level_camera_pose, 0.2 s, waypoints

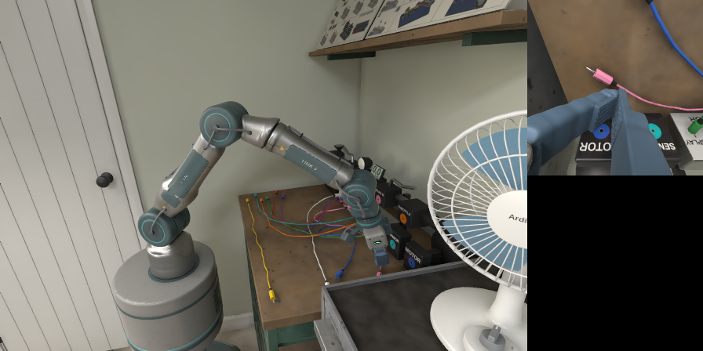R 294 528 659, 32 95 7, 10 -10 99, 0. Base. Camera 568, -3 35 94, 100 7 0
R573632415532595507510490599000 B500500500

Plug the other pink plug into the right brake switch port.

R578633414528596506510491599000
